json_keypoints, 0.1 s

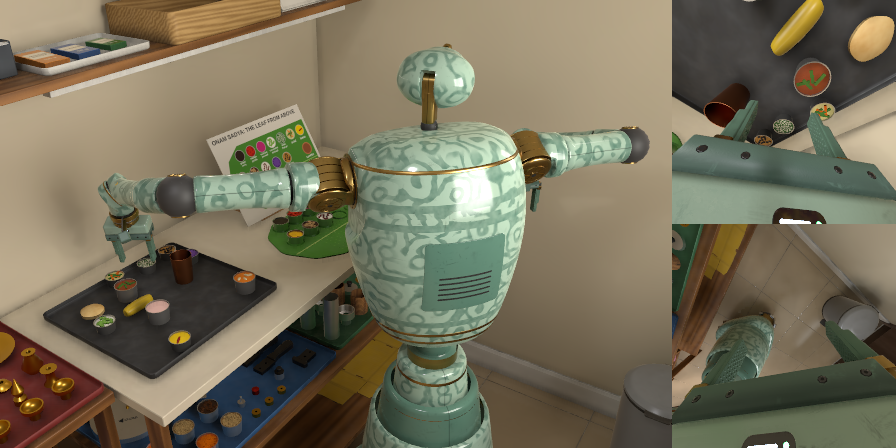R 339 -389 92, 0 0 -100, 0 -100 0, 110. L 357 686 114, 17 -6 -98, 26 96 -1, 70. Base. Camera -1211 535 994, 85 -21 -47, -25 -97 -3
{"right": {"points": [339.3, -389.0, 212.3, 338.9, -323.8, 92.4, 338.9, -453.8, 92.2]}, "left": {"points": [336.3, 693.9, 232.1, 368.9, 730.1, 113.5, 345.1, 642.9, 114.8]}, "base": [0.0, 0.0, 0.000]}

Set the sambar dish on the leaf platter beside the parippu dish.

{"right": {"points": [339.4, -389.3, 212.1, 339.0, -324.1, 92.2, 339.0, -454.1, 92.0]}, "left": {"points": [323.5, 724.4, 223.4, 356.8, 761.8, 105.4, 335.0, 674.0, 106.1]}, "base": [0.1, -0.2, 0.000]}
